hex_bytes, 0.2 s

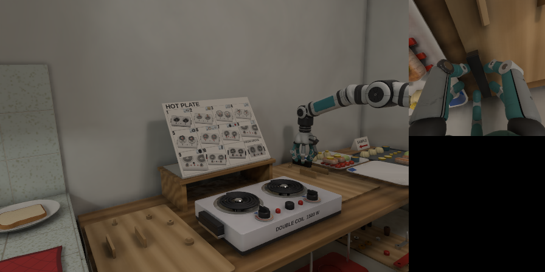R 505 403 1405, -2 100 5, -76 -5 65, 53, tips 0 -34 147, 33 -11 147, 20 28 147, -20 28 147, -34 -11 146. Base. Camera 446, -1 18 98, 100 5 0

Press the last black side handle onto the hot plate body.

800800800800800800B918008298007DD80E8017EB7E38018167E280081D808800800800800
